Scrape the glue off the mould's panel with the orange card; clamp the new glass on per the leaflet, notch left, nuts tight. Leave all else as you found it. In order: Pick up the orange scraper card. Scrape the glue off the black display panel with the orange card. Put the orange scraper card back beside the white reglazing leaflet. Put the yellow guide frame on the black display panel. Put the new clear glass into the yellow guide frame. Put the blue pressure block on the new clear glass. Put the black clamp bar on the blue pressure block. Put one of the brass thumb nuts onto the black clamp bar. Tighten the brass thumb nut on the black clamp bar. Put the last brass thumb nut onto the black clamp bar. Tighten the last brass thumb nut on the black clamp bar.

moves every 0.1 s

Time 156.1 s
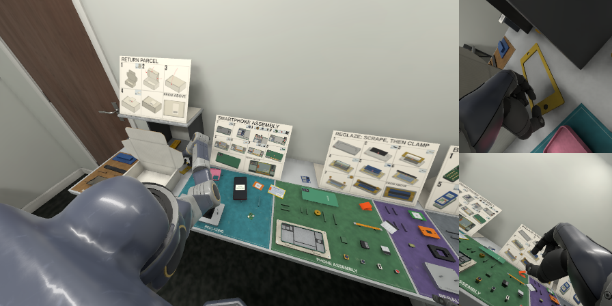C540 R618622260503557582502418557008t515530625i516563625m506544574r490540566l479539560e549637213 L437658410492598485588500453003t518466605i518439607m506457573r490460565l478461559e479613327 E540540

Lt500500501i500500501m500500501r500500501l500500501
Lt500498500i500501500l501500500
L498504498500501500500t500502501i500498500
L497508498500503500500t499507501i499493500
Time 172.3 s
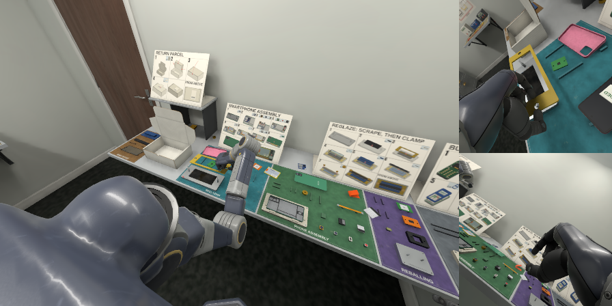C540 R618622260503557582502418557008t515530625i516563625m506544574r490540566l479539560e548637214 L495641387500600504590502457013t518473607i518435608m507455563r490457556l478458551e499622305 E540540

hold
hold
L492503496502500500500
L484507492504500499500
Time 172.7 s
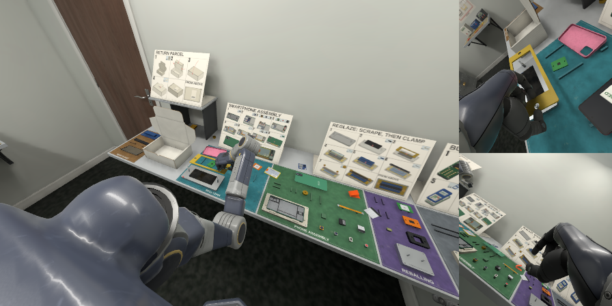C540 R618622260503557582502418557008t515530625i516563625m506544574r490540566l479539560e548637213 L494642387500600505590502457013t518473607i518435608m507455563r490457556l478458551e498623303 E540540

L481510491505499499500
L481510491504499499500
L481510492504500499500
L483509493504500499500
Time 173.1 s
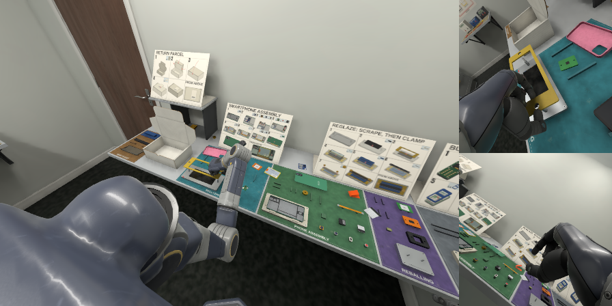C540 R618622260503557582502418557008t515530625i516563625m506544574r490540566l479539560e548637213 L486646384501599511590504458013t518473607i518435608m507455563r490457556l478458551e492629296 E540540

L489505495503499500500
hold
hold
L500499499
L499500499t500495498
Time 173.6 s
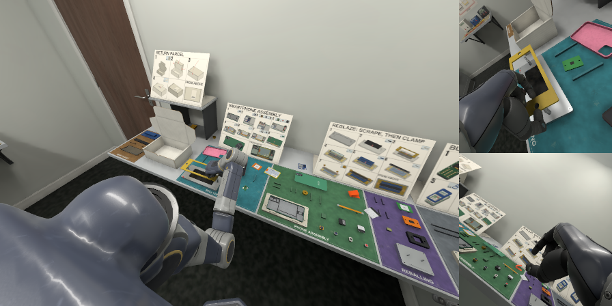C540 R618622260503557582502418557008t515530625i516563625m506544574r490540566l479539560e548637213 L483648383501599514591505458013t518473607i518435608m507455563r490457556l478458551e490630294 E540540

L499505501499501498500
L499511502498501496500
L499514502498501497500
L499514500
